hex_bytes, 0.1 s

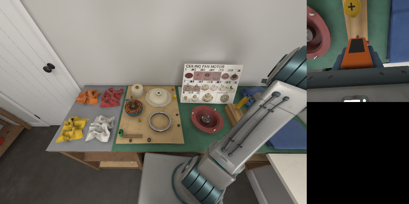R 579 532 384, 0 100 2, 100 0 -5, 42. Base. Camera 717, 0 77 64, 100 0 0

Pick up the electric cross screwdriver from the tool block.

8067F970E800800800B60800800800
